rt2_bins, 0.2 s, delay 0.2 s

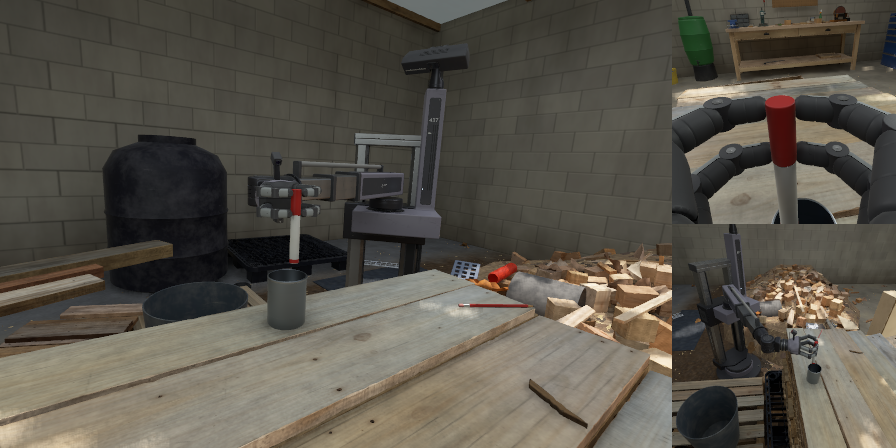R 926 -143 899, 81 59 1, 59 -81 -2, 14, tips 18 -17 130, 18 13 130, -18 14 130, -18 -15 130. Camera 1498 17 974, -97 -15 -18, -16 99 5

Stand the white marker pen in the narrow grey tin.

0 128 128 114 128 128 128 255 128 128 128 128 128 128 128 128 128 128 128 128
